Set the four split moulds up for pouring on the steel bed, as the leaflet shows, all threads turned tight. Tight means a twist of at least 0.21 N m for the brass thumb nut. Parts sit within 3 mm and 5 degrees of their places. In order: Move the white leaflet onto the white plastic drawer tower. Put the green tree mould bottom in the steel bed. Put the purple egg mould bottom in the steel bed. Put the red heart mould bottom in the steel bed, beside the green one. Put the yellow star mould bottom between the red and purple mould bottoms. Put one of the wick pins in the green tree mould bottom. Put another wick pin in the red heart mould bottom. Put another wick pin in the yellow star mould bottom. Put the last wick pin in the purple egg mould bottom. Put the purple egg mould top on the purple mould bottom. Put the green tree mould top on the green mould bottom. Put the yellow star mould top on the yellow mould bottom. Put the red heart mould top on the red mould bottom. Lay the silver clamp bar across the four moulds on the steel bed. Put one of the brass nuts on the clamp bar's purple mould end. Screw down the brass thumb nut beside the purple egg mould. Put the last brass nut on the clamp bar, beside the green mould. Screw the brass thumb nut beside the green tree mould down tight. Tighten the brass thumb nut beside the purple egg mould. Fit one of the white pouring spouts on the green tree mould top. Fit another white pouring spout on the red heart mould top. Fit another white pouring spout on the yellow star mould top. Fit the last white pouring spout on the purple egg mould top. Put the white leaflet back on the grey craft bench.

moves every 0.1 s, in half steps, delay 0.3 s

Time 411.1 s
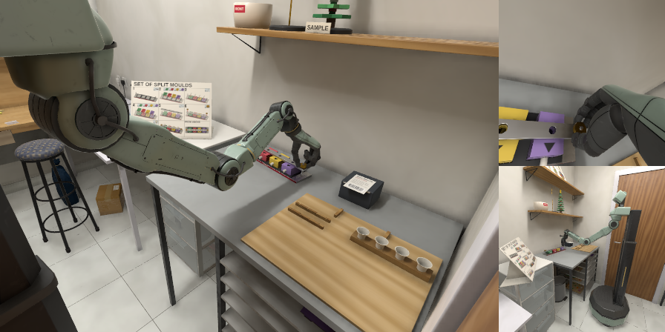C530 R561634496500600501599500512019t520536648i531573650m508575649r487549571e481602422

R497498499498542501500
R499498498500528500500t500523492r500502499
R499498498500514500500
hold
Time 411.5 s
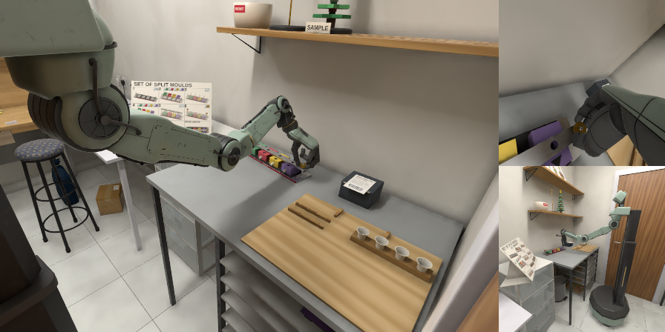C530 R561634496500600500595500469019t520536648i531573650m508575649r487550568e483590431

hold
R499498498500500500500
hold
hold
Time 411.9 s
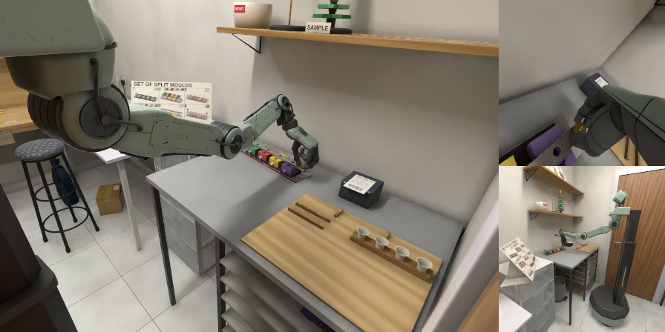C530 R561634496500600500590500456019t520536648i531573650m508575649r487552567e483584434

hold
Rt500520493i498489496m500490496
Rt500509497i499495498m500495498
Rt500499500i500501500m499500500
Rm500501500
Ri500501500m500501500
R497500499t499500500i500501500m501501500
Rt500499500i500501500m500502500
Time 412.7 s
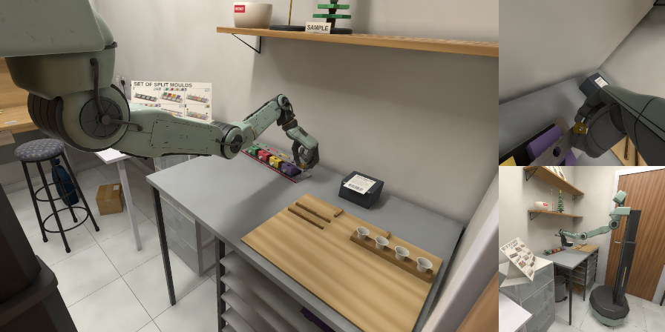C530 R561634496501600500590499456022t520534648i531574650m507576649r487552567e483584435

Rt500495500i499506500m500506500r500499502
Rt500494500i499509500m500506500r500498506
R500500500t500496500r500497508
Ri500503500r500498508
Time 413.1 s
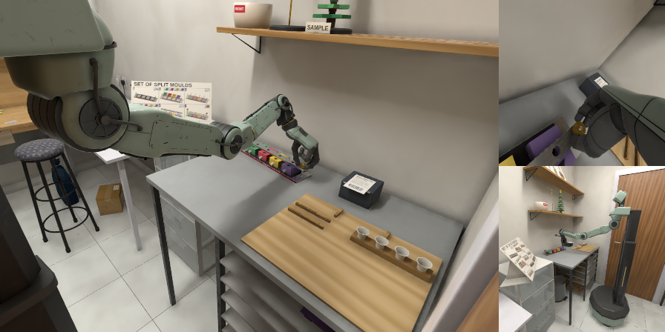C530 R561634496500600500590500456025t520533648i531577650m508578650r487552567e483584434

Rr500499506
R500498500i500499500m501501500
R500496500500486500500r500500502
R500496500500466500500
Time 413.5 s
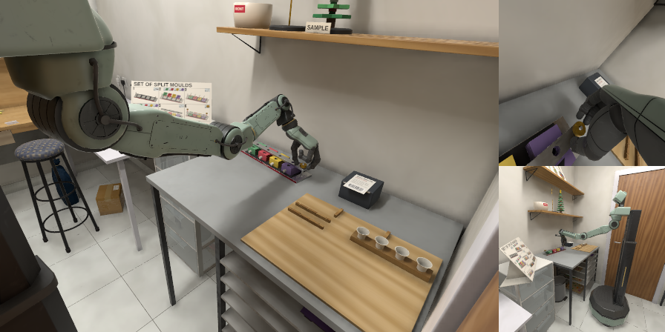C530 R561634496500600500590500456036t520528648i530585650m508583650r487549577e483584434

R500496500500452500500
R500498500501438502500
R499500498501430502500
R499500498500426500500
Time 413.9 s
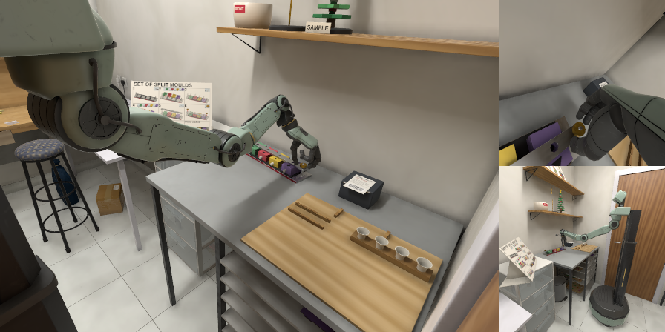C530 R561633496500600500596500472037t520528648i530584650m509584650r487549579e482590432

R502500499502424499500
R502500499503424501500
R500500500501426502500
R500500500501428502500
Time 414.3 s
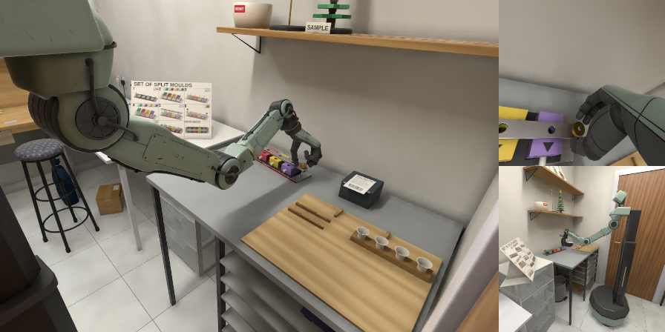C530 R561633496500600499597500525037t520528648i530584650m509584650r487549579e482602422

R500500500503428501500
R502500499503428501500
R502500499501428502500
R500500500501430504500
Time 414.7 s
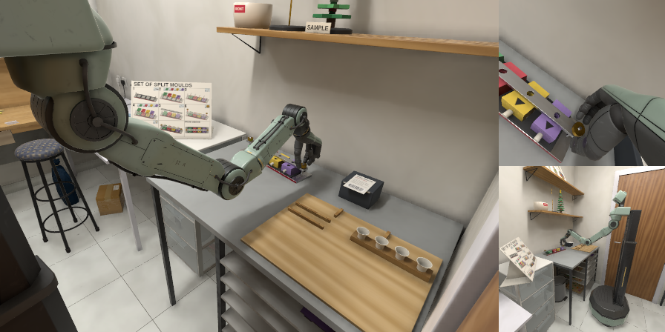C530 R561633496500600499569501573037t520528648i530584650m509584650r487549579e486606415

R500500500501430504500
R500500500501432502500
R500498500501440502500
R500498500501454504500
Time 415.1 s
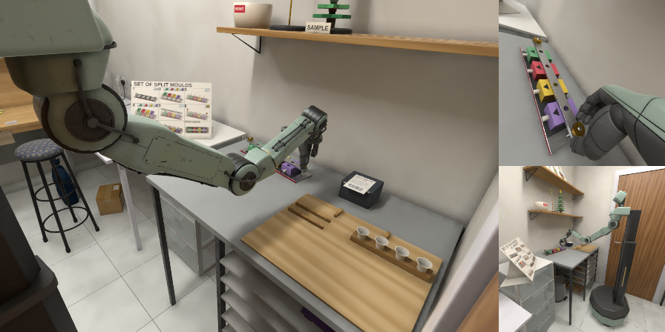C530 R561633496501600499521501598037t520528648i530584650m509584650r487549579e495600412

R500500500501470502500
R499502498500484500500
R499504498501494502500
hold
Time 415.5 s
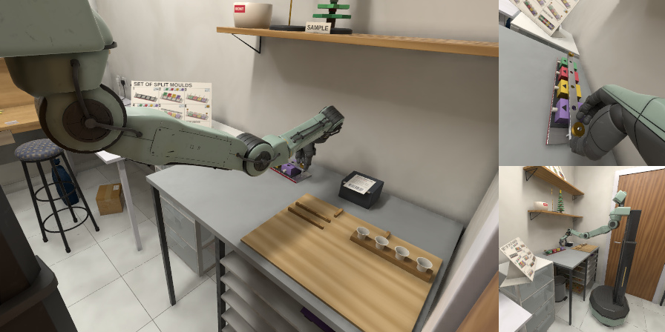C530 R561633496500600500480500598037t520528648i530584650m509584650r487549579e504586414

R500500500500500500500
hold
hold
hold
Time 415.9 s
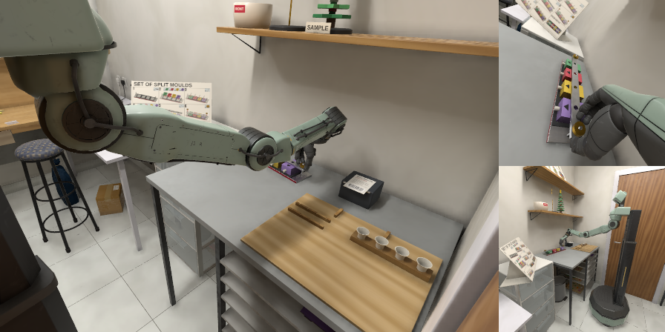C530 R561634496500600500476500597037t520528648i530584650m509584650r487549579e506582415

hold
R501500502i500499500m500499500
R501500502500502500500t500503500i500496500m500496500
Ri500495500m500495500
R500502500500506500500t500503501i500495500m500495500
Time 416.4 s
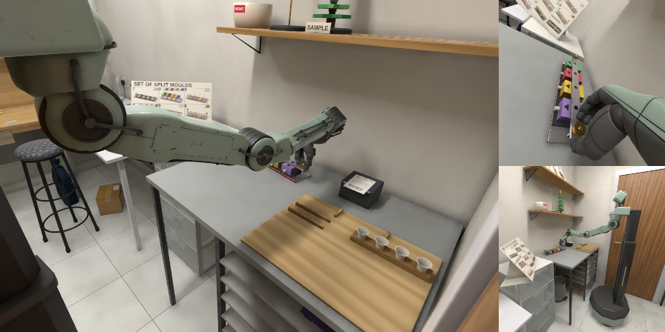C530 R561634496500600500475500597036t520528648i530584650m509584650r487549579e506582415

R500500500500516500500t500503501i500495500m500495500
R500500500500528500500t500503500i500495500m500495500
R498500501500542500500t500505500i500495500m500495500
R498500501500554500500t500501500i500498500m500495500
